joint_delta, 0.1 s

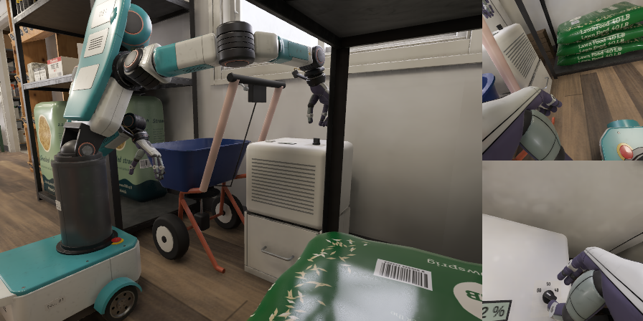R joints -3 96 28 79 90 -66 25, 572 -615 647, -16 18 -97, 84 -49 -23, 36, tips 15 22 122, 21 73 123, 4 73 123, -12 73 120, -27 75 108. L joints 12 14 -62 143 10 -95 5, 190 -90 448, -32 0 -95, -40 91 14, 93, tips 15 10 122, 21 -103 119, 4 -105 123, -13 -106 119, -28 -101 98. Torso joints 32. Camera -394 -1004 682, 78 60 -18, 61 -80 -1

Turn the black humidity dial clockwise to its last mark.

R557473509516471457498499t500500500i500500499m500500500r500500500l500500500 L504493493515491482503500 T479
